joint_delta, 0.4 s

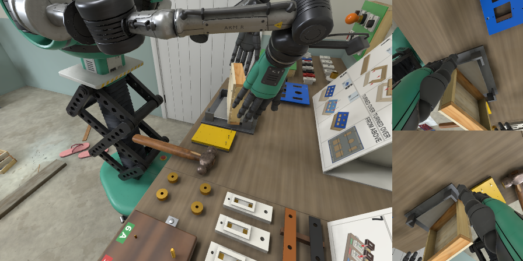R joints 95 14 -75 28 110 -104 96, 609 -80 981, -33 88 -34, -8 -38 -92, 28, tips 56 104 74, 26 139 102, 4 153 102, -18 145 97, -39 120 88. L joints 58 36 -30 91 85 -100 147, 551 117 979, 19 -92 -34, 26 -28 92, 28, tips 55 -104 74, 26 -141 100, 5 -153 102, -17 -142 101, -39 -121 88. Torso joints 224. Base. Camera 637 -571 1185, -32 72 -62, 92 39 -2

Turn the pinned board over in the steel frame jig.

R496523503545503506520499t500500500i500503496m500500500r500500500l500502497 L496504503511502500505501t500500500i500497496m500500501r499497496l500497497 B524500499
